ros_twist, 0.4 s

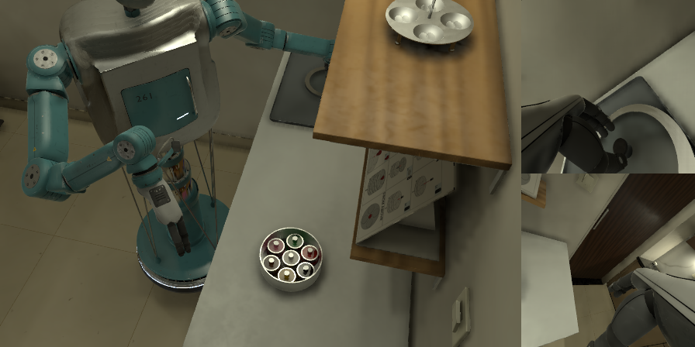R 547 -125 392, 0 0 -100, 100 0 0, 96, tips 15 -12 123, 21 106 124, 4 106 125. L -65 732 63, -4 2 -100, 90 -44 -4, 38, tips 15 -20 124, 22 -73 126, 4 -73 126. Base. Camera 1162 -214 1319, -56 28 -78, 47 88 -2

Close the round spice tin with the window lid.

right_twist: {linear: {x: 0.000, y: 0.000, z: 0.000}, angular: {x: 0.00, y: 0.00, z: 0.00}}
right_gripper: {position: 0.096}
right_thumb: {thumb_x: 0.000, thumb_y: 0.000, thumb_z: 0.000}
right_index: {index_x: 0.000, index_y: 0.000, index_z: 0.000}
right_middle: {middle_x: 0.000, middle_y: 0.000, middle_z: 0.000}
left_twist: {linear: {x: -0.001, y: 0.000, z: -0.060}, angular: {x: 0.00, y: 0.00, z: 0.00}}
left_gripper: {position: 0.038}
left_thumb: {thumb_x: 0.000, thumb_y: 0.000, thumb_z: 0.000}
left_index: {index_x: 0.000, index_y: 0.000, index_z: 0.000}
left_middle: {middle_x: 0.000, middle_y: 0.000, middle_z: 0.000}
cmd_vel: {linear: {x: 0.000, y: 0.000}, angular: {z: 0.000}}
